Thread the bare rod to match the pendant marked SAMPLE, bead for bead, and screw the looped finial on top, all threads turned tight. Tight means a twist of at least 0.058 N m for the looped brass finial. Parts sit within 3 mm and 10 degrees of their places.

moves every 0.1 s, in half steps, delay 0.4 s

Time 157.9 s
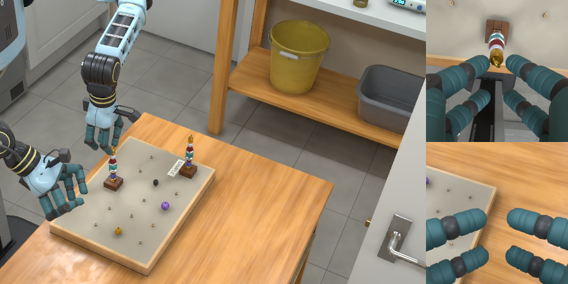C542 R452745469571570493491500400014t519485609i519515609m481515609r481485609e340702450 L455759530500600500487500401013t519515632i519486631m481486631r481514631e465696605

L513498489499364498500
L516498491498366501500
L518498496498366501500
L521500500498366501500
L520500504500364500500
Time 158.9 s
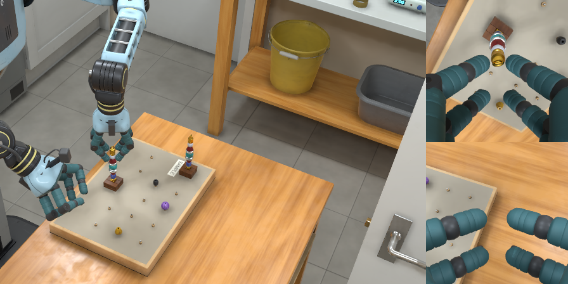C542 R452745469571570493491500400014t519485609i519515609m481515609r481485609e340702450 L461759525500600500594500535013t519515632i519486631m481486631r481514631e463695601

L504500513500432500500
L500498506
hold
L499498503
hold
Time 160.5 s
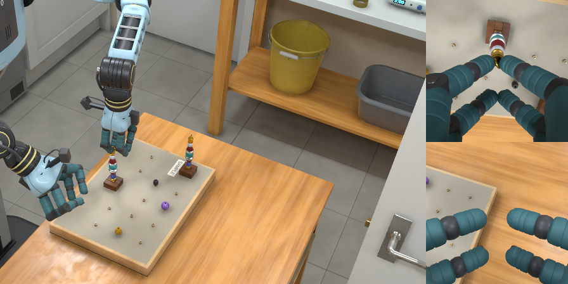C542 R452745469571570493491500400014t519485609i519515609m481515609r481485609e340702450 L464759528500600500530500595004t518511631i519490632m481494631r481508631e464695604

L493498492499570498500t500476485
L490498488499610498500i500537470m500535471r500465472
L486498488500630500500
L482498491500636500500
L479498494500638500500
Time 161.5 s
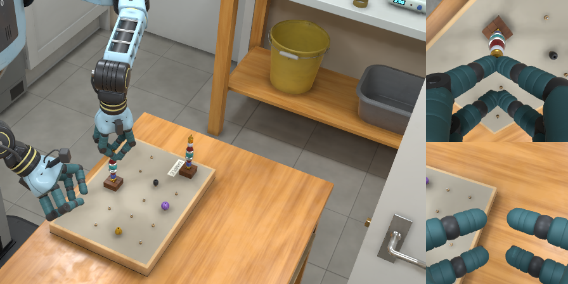C542 R452745469571570493491500400014t519485609i519515609m481515609r481485609e340702450 L461759524500600500598500521000t519505629i519494630m481496630r481506630e463696601

L485498519499638498500
L488498523499638498500
L491498524500638500500
L497500524502640499500
L502498525500640500500i500538469
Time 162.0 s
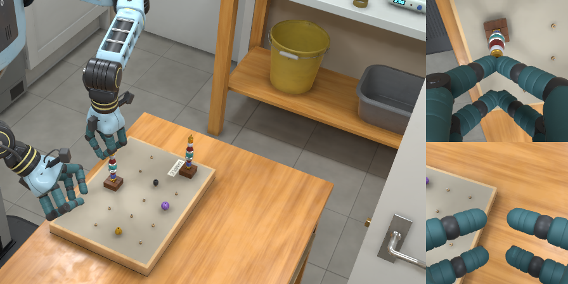C542 R452745469571570493491500400014t519485609i519515609m481515609r481485609e340702450 L456759526500600500566500425000t519505629i519494630m481496630r481506630e464697603

L505498523500640500500
L509498522500638500500
L514498519500638500500
L517498515500638500500
L520498510500638500500
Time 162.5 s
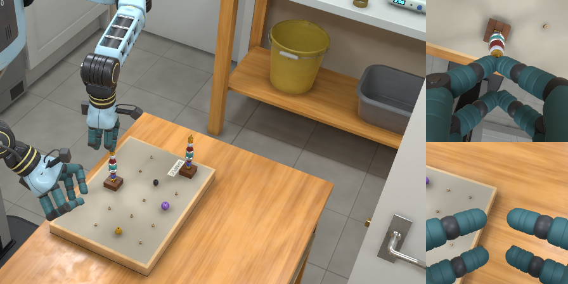C542 R452745469571570494491500400014t519485609i519515609m481515609r481485609e340702450 L455759530500600500477500403000t519505629i519494630m481496630r481506630e465697606

L521498506500638500500e501498504
L520498502500640500500e499498498
L518498498500640500500e499496496
L519498494500640500500
L518498490500638500500
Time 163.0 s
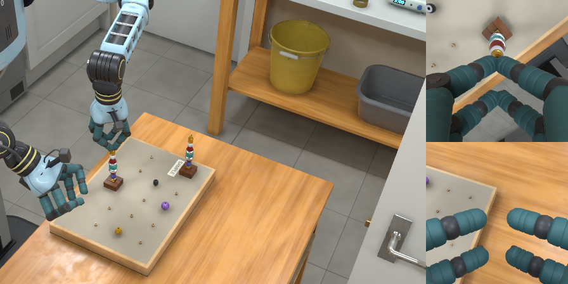C542 R452745469571570493491500400014t519485609i519515609m481515609r481485609e340701450 L459759534500600500402500482000t519505629i519494630m481496630r481506630e466698610

L512498486500638500500
L508498485500640500500
L504498486500614500500
L502498493500570500500
hold
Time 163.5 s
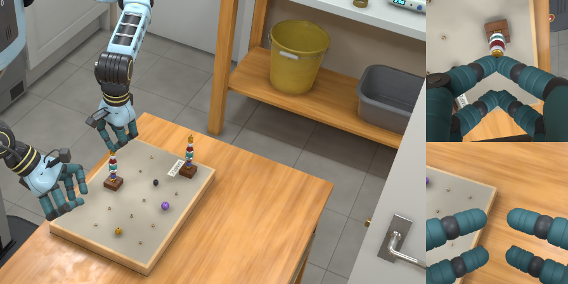C542 R452745469571570493491500400014t519485609i519515609m481515609r481485609e340702450 L464759532500600500436500576000t519505629i519494630m481496630r481506630e466697608

hold
hold
hold
hold
Lt500482490i500531478m500528480r500472480
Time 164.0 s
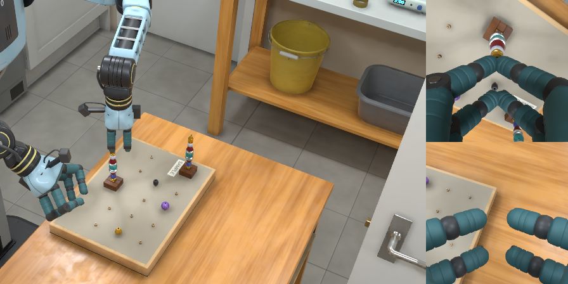C542 R452745469571570493491500400014t519485609i519515609m481515609r481485609e340702450 L465759529500600500492500600000t519505629i519494630m481496630r481506630e465698606

Lt500494498i500512495m500511495r500489495
Lt500501500i500499500m500499500r500501500
Lt500503500i500497500m500497500r500503500
Lt500504500i500495500m500495500r500505500
Lt500506500i500494500m500493500r500505500
Lt500506501r500505501
Lt500503501m500495501
L499500504498492501500t500501501
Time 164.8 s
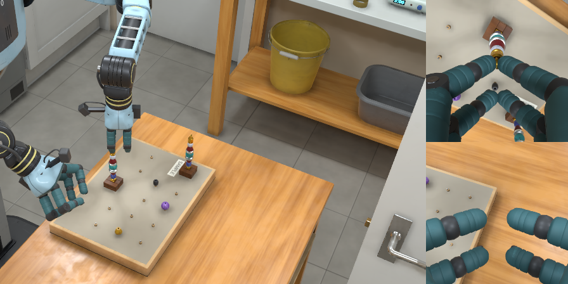C542 R452745469571570493491500400014t519485609i519515609m481515609r481485609e340702450 L465759529500600500492500600002t519509630i519491631m481493630r481509630e465698606

L497500509498454501500
L495500516498408501500r500501500
L491498519500376500500m500499500
L488498521500364500500
L483498518501362502500
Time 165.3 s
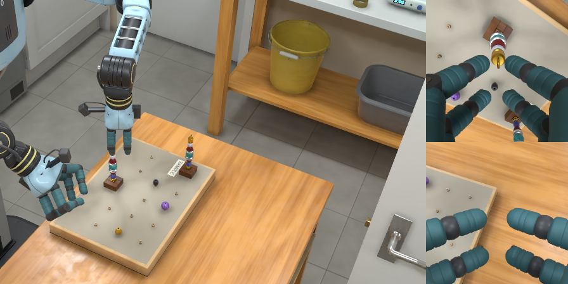C542 R452745469571570493491500400014t519485609i519515609m481515609r481485609e340702450 L465759530500600500489500599012t519514631i519486631m481487631r481513631e465698606

L480500515499360503500
L478500511498360501500e501492502
L477500505500362500500
L477498501500362500500
L476498497501362502500
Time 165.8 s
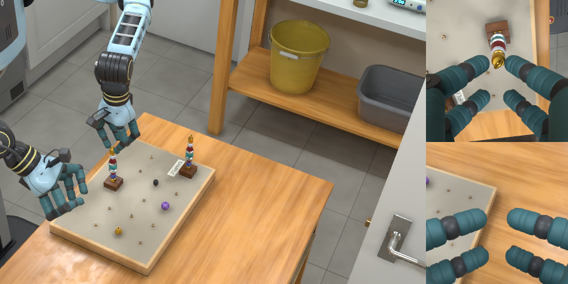C542 R452745469571570494491500400014t519485609i519515609m481515609r481485609e340702450 L462759533500600500409500541012t519514631i519486631m481486631r481514631e466698610

L479498492501360502500
L482500489501360502500
L487500485500360500500
L489500485500362500500
L495498483500362500500
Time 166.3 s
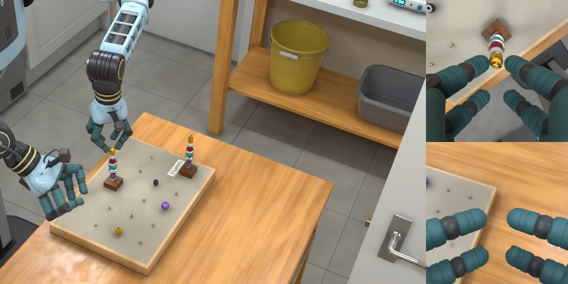C542 R452745469571570493491500400014t519485609i519515609m481515609r481485609e340702450 L458759533500600500413500450012t519514631i519486631m481485631r481514631e466697609

L498498482500362500500
L502498480500362500500
L507500483500360500500
L512500486500360500500
L515500489500360500500
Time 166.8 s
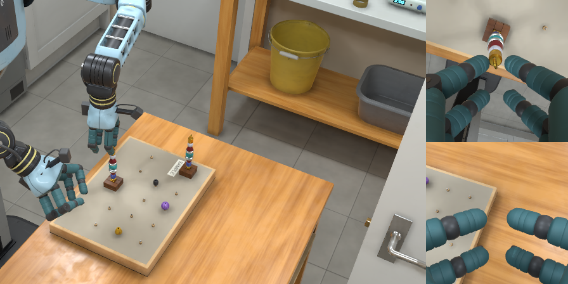C542 R452745469571570493491500400014t519485609i519515609m481515609r481485609e340702450 L455759528500600500511500401012t519514631i519486631m481485631r481514631e465697604

L518498492500362500500
L520498496499362498500e497494490
L521498500499362498500e498490501
L521498506500362500500
L520500510498362501500
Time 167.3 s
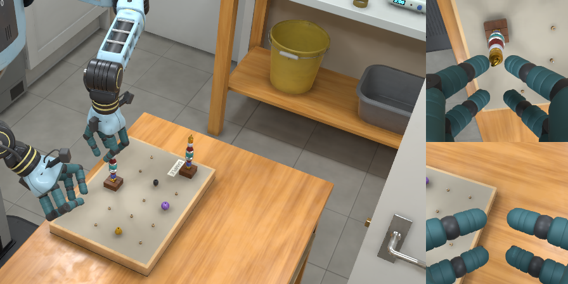C542 R452745469571570493491500400014t519485609i519515609m481515609r481485609e340702450 L458759525499600500588501452012t519514631i519486631m481485631r481514631e464697601

L519496513498360501500
L514500519500360500500
L510498520500368500500
L507500517500408500500
L503498510
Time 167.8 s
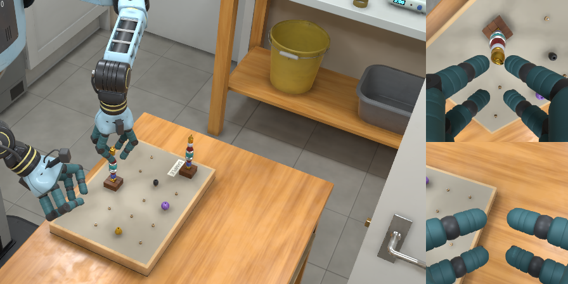C542 R452745469571570493491500400014t519485609i519515609m481515609r481485609e340702450 L463759525500600500585500552012t519514631i519486631m481485631r481514631e463696601

hold
hold
hold
hold
L497500505
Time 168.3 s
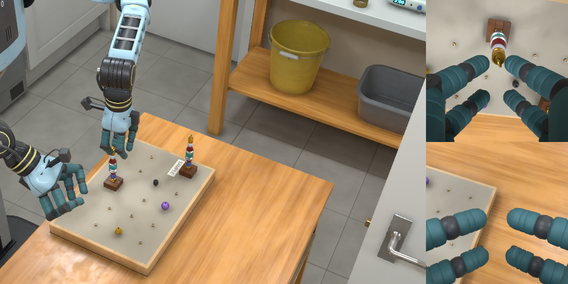C542 R452745469571570493491500400014t519485609i519515609m481515609r481485609e340702450 L465759528500600500529500596012t519514631i519486631m481485631r481514631e464695604

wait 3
Lt500495500i500505500m500505500r500495500
hold
Lt500495500i500505500m500505500r500495500
Lt500494500i500505500m500505500r500495500
L496498501500506500500i500505500m500505500r500495500
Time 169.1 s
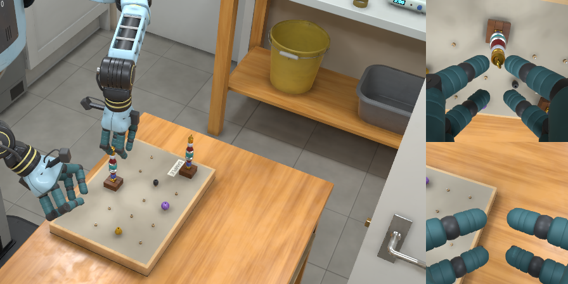C542 R452745469571570493491500400014t519485609i519515609m481515609r481485609e340702450 L464759528500600500529500596011t519513631i519486631m481486631r481514631e464695604

L494498495500546500500t500500499i500501500m500505500r500495500
L491500490500590500500t500494496i500510495m500508496r500492496
L486500488500624500500i500511495
L481500487500636500500t500491497i500513495m500510495r500490495
L479498492500638500500t500491497i500513495m500511495r500489495
